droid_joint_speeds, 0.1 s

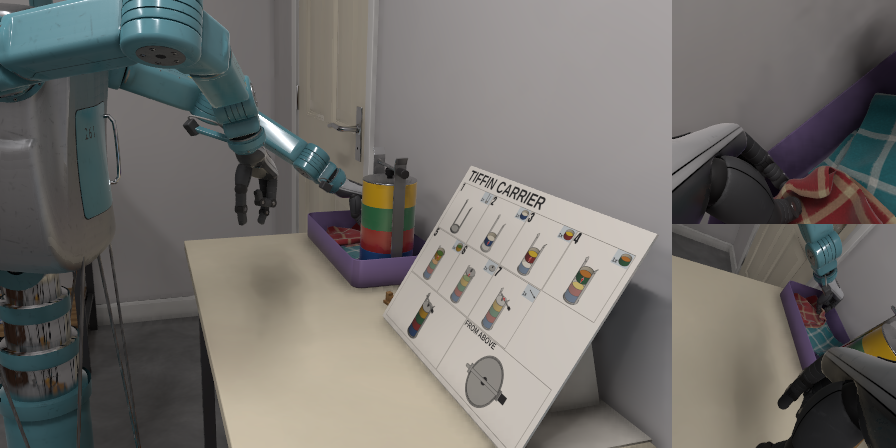R joints 112 34 -119 118 75 -45 38, 420 -83 937, -13 -16 -98, 60 77 -20, 24, tips 15 19 125, 15 74 125, 7 44 74. L joints 77 29 -103 53 32 -29 82, 702 269 808, 23 -6 -97, -96 -19 -21, 0, tips 14 -41 122, 17 -55 123, 6 -45 63. Torso joints 309. Base. Camera 436 -1185 1232, 12 96 -27, 99 -12 2

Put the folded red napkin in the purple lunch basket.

[0.00, 0.00, 0.00, 0.00, 0.00, 0.00, 0.00, 0.74, 0.000, 0.000, 0.000, 0.000, 0.000, 0.000, 0.000, 0.000, 0.000, 0.00, 0.00, 0.00, 0.00, 0.00, 0.00, 0.00, 0.87, -0.003, 0.086, 0.010, -0.004, -0.076, 0.015, 0.000, -0.003, 0.023, 0.000, 0.000, 0.000, 0.00]
